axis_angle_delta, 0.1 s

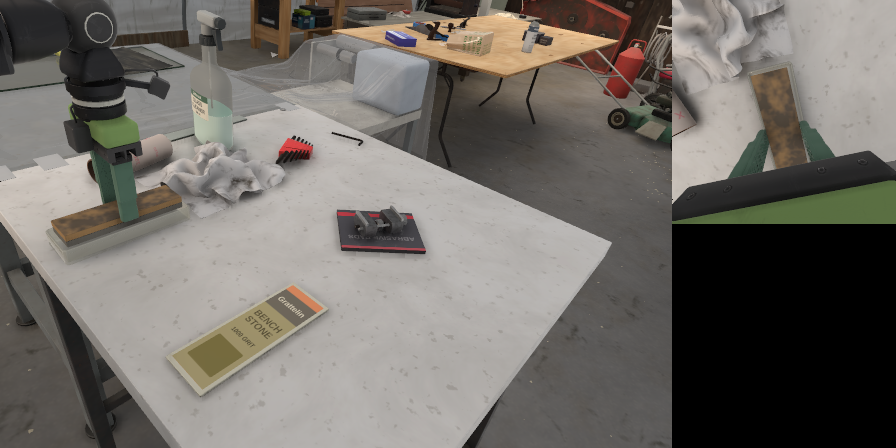R 509 -367 51, 0 0 -100, -71 -71 0, 50. Camera -84 -641 433, 83 -8 -55, -3 -99 10

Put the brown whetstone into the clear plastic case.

position: 0.0 0.0 -1.2; rotation: 0.57 -0.82 0.00 0.1; gripper: 3.5
